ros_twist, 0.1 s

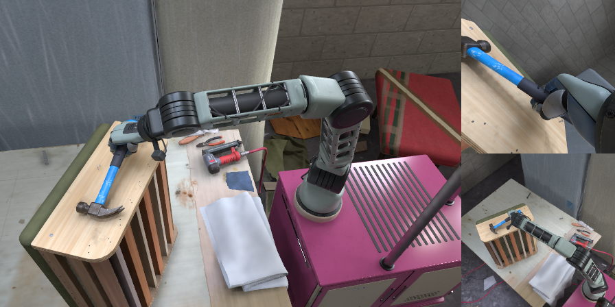R 942 51 522, 22 -15 -96, 92 -29 26, 0, tips 12 40 101, 18 44 104, 4 45 104, -10 46 101, -23 53 92. Camera 826 672 1167, -17 -67 -73, -98 19 5

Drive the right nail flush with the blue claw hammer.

twist: {linear: {x: 0.019, y: -0.003, z: 0.031}, angular: {x: -0.39, y: -0.44, z: 0.20}}
gripper: {position: 0.000}
thumb: {thumb_x: -0.003, thumb_y: -0.011, thumb_z: 0.005}
index: {index_x: 0.000, index_y: 0.000, index_z: 0.000}
middle: {middle_x: 0.000, middle_y: 0.000, middle_z: 0.000}
ring: {ring_x: 0.000, ring_y: 0.000, ring_z: 0.000}
little: {little_x: 0.000, little_y: 0.000, little_z: 0.000}
